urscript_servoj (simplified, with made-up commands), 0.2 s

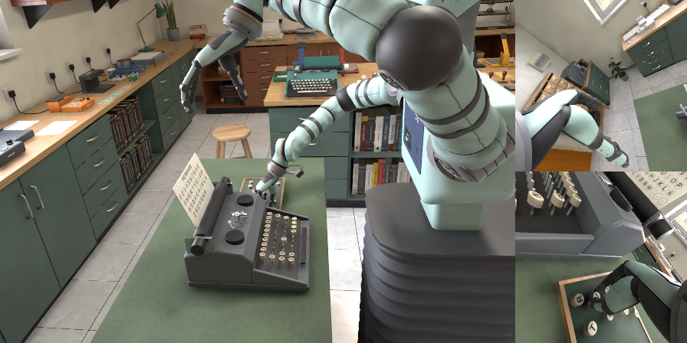R joints 39 64 -63 100 62 -38 30, 467 -251 22, 0 0 -100, 84 55 0, 4, tips 13 26 105, 13 49 105, 6 37 58. L joints 138 72 -99 97 134 -115 115, 469 239 544, 0 0 -100, -87 -50 0, 81, tips 13 10 103, 18 -89 104, 3 -90 105. Torso joints 321. Base. Camera 306 888 746, 14 -88 -46, -99 -12 -7
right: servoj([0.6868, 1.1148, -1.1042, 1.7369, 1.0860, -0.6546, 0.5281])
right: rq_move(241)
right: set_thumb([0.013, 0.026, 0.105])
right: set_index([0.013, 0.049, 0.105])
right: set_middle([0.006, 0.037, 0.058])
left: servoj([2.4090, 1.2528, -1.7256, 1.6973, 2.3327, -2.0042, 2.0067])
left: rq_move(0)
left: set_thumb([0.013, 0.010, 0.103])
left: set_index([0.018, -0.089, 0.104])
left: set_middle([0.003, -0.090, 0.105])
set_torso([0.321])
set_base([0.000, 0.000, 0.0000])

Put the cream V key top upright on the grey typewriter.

right: servoj([0.6913, 1.1243, -1.1016, 1.7501, 1.0927, -0.6629, 0.5343])
right: rq_move(255)
right: set_thumb([0.014, 0.033, 0.103])
right: set_index([0.014, 0.043, 0.103])
right: set_middle([0.006, 0.037, 0.057])
set_base([0.000, 0.000, 0.0002])
